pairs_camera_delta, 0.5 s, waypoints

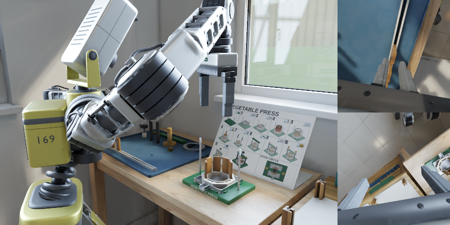R 108 -16 652, 1 97 22, -29 -21 93, 110. L -267 100 1458, 2 98 22, -77 16 -62, 22. Base. Camera 535, -2 -97 -22

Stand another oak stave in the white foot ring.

L: position x=+2 y=+31 z=+5 rotation rx=+0.0 ry=-1.0 rz=-0.2 | base forward=+0 left=+0 turn_left=+0.0
